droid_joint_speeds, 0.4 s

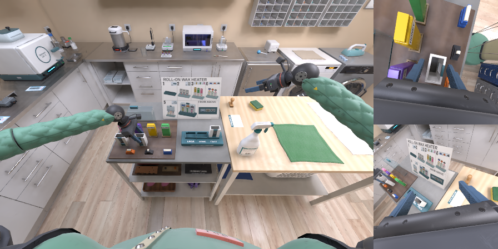R joints 36 63 -30 114 -97 54 -9, 783 -334 1263, 54 59 -60, 71 -71 -6, 110. L joints 52 63 -75 111 -96 62 -47, 654 293 988, 0 -38 -93, -100 -1 0, 57. Torso joints 915. Base. Camera 142 1 1672, 67 1 -74, 2 -100 0

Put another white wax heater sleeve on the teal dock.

[0.00, 0.00, 0.00, 0.00, 0.00, 0.00, 0.00, 0.00, 0.00, 0.00, 0.00, 0.00, 0.00, 0.00, 0.00, 0.78, 0.000, 0.000, 0.000, 0.000]
